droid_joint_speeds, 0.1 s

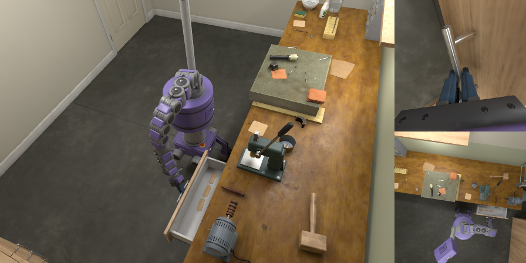R joints 76 31 12 21 -72 -12 67, 180 -527 540, 52 -31 -80, 84 2 54, 12. Torso joints 35. Base. Camera 711 -1135 2198, -31 52 -79, 90 43 -7

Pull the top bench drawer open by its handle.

[0.36, 0.00, -0.04, -0.02, -0.35, 0.00, 0.08, 1.00, 0.000, 0.000, 0.000, 0.00]
